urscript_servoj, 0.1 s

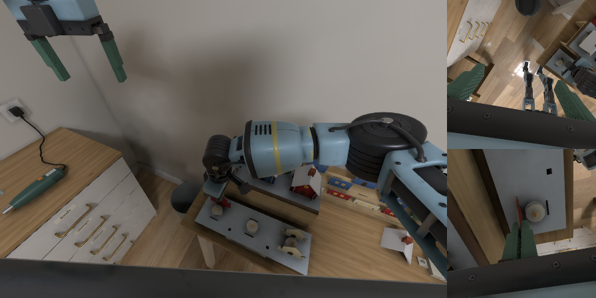R joints 99 6 -108 88 -95 72 16, 420 29 886, 0 0 -100, -92 38 0, 2. L joints -17 145 41 88 135 -87 31, 471 287 1261, 0 0 -100, 0 -100 0, 110. Torso joints 491. Base. Camera 129 4 1415, 69 3 -72, 5 -100 0
servoj([1.7235, 0.0985, -1.8774, 1.5343, -1.6583, 1.2571, 0.2846]) # right
rq_move(250) # right
servoj([-0.3029, 2.5344, 0.7072, 1.5304, 2.3514, -1.5149, 0.5369]) # left
rq_move(0) # left
set_torso([0.491])
set_base([0.000, 0.000, 0.0000])

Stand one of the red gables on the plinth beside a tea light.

servoj([1.7228, 0.1013, -1.8789, 1.5431, -1.6580, 1.2581, 0.2894]) # right
rq_move(254) # right
servoj([-0.3015, 2.5339, 0.7073, 1.5313, 2.3514, -1.5152, 0.5373]) # left
